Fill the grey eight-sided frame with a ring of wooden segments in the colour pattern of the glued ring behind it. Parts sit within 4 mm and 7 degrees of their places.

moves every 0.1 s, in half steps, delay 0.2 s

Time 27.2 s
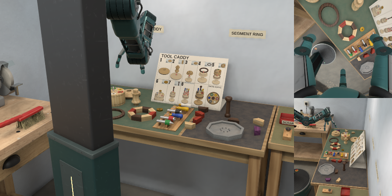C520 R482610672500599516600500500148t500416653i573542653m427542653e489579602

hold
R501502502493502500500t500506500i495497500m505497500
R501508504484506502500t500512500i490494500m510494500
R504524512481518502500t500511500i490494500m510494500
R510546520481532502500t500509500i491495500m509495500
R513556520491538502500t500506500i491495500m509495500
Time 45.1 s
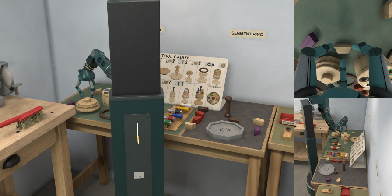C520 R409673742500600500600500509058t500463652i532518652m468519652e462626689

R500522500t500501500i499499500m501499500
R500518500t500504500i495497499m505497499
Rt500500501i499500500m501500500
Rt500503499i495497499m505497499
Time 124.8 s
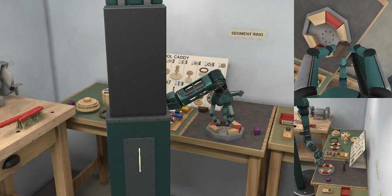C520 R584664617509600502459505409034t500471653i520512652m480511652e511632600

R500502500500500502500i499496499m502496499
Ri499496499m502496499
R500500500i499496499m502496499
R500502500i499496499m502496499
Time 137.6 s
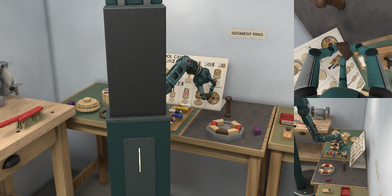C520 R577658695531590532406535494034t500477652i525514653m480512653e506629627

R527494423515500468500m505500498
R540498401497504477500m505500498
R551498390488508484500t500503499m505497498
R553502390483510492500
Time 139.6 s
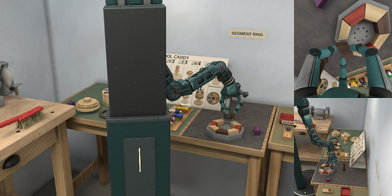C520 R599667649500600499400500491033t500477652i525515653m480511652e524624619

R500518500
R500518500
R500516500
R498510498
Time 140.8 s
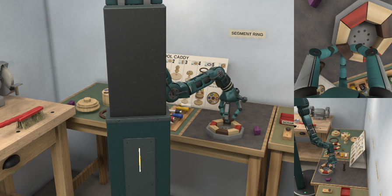C520 R598674648501600497400501491033t500477652i525515653m480511652e522626618

R500512500
R500508500
R500506502
hold
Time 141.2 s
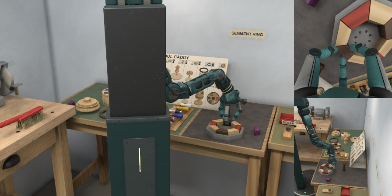C520 R598676648501600497400500491033t500477652i525515653m480511652e521626618

R500502502
Ri492495497m503498498
Rt500502499m503498499
hold
Rt500503499i491495497m504498499
hold
Rt500500499i494496498m501499499
Rt500495500i499499499m496502500
Rt500492500i502501499m492504500
Rt500492501i502501499m492505501
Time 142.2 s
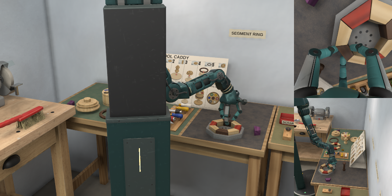C520 R598677648501600497400501491033t500477652i525515653m481511652e522626618

Rm493504501
R500496500t500497500i502501500m493504501
R500476500t500495500i505503500m489506501
R500456500503500496500t500495500m493504500
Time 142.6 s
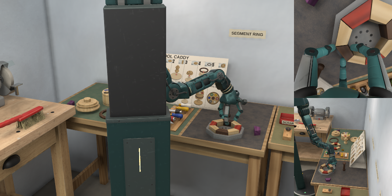C520 R598677648501600497400501491045t500468653i527516652m474515652e521626618

R494448499509500479500m498501500
R489454494518500460500
R485462494523500451500m502499500
R483472492523500447500
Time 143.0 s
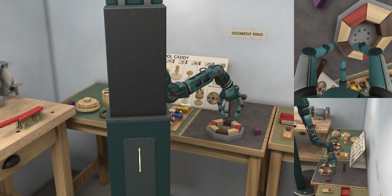C520 R598670648504600499401504491058t500463653i531518652m466520653e519627617

R483482494523500449500
R484486496521500452500
R484490496518500456500
R477492493513498463500
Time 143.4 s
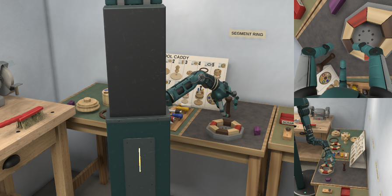C520 R595662647543589517410544496058t500462653i532518652m467519653e498635607

R452486485505498476500
R429478476500502488500
R421476473497504495500
R427476474494502499500
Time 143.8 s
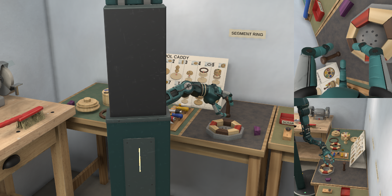C520 R592660646563574525424565500058t500462653i532518652m468519653e483636598

R448484481494502499500
R471492490498502498500
R488498496500500498500
hold
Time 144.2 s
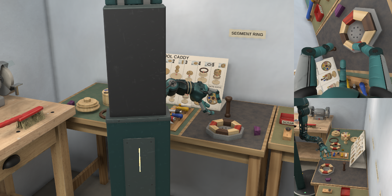C520 R576654640566572522427568500058t500462653i532518652m468519653e471634589

hold
hold
hold
hold
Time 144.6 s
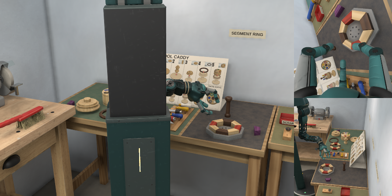C520 R573654639567571521428569500058t500462653i532518652m468519653e469633588

hold
hold
hold
hold
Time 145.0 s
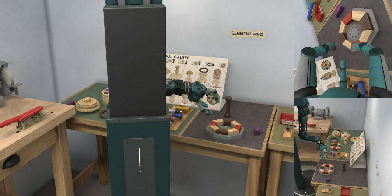C520 R573654639567571521427569500058t500462653i532518652m468519653e469633588

hold
hold
hold
hold
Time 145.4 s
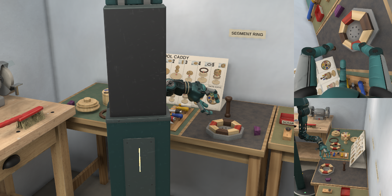C520 R573654639567571521427569500058t500462653i532518652m468519653e469633588

done
